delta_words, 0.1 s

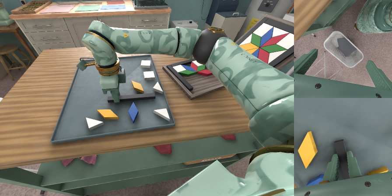R -115 348 321, 0 100 1, -10 -1 99, 19. L -378 229 -44, 0 100 1, 68 1 -73, 110. Base. Head -28 48. Camera 1310, 0 74 67, 100 0 0

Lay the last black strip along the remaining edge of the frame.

R up 5 close 4 L right 0 B500500500
